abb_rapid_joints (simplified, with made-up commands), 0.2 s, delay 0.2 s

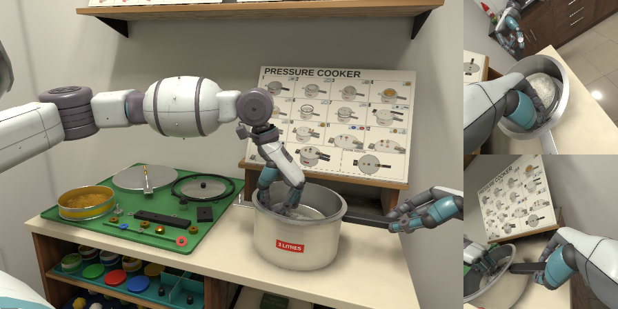R joints 98 61 -53 81 125 -59 9, 827 -321 109, -21 80 -57, 97 26 -1, 11, tips 22 37 153, 23 80 154, 9 55 78. L joints 132 25 -89 90 98 -72 -6, 754 -59 86, -9 26 -96, -31 91 27, 0, tips 21 -48 152, 28 -66 153, 6 -67 153. Torso joints 290. Base. Camera 137 -352 455, 79 52 -32, 56 -83 1
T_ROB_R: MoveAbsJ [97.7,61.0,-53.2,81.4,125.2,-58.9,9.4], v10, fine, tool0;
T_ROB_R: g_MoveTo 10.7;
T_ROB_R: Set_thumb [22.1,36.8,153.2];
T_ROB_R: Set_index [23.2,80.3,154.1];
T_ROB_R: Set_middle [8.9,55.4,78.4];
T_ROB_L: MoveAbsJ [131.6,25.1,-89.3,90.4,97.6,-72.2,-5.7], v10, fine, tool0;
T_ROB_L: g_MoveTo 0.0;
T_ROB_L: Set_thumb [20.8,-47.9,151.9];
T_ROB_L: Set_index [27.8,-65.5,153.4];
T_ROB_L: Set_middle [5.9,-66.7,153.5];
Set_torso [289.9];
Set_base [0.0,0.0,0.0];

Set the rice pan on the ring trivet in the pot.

T_ROB_R: MoveAbsJ [97.6,61.1,-53.2,81.5,125.1,-58.7,9.5], v10, fine, tool0;
T_ROB_R: g_MoveTo 0.0;
T_ROB_R: Set_thumb [25.5,65.8,143.2];
T_ROB_R: Set_index [28.4,50.3,142.1];
T_ROB_R: Set_middle [8.9,55.5,78.3];
T_ROB_L: MoveAbsJ [132.2,23.6,-90.2,88.9,97.7,-74.6,-5.7], v30, fine, tool0;
T_ROB_L: Set_thumb [24.0,-73.4,141.2];
T_ROB_L: Set_index [28.9,-47.3,145.5];
T_ROB_L: Set_middle [6.5,-57.1,148.9];
Set_base [0.1,-0.1,0.0];
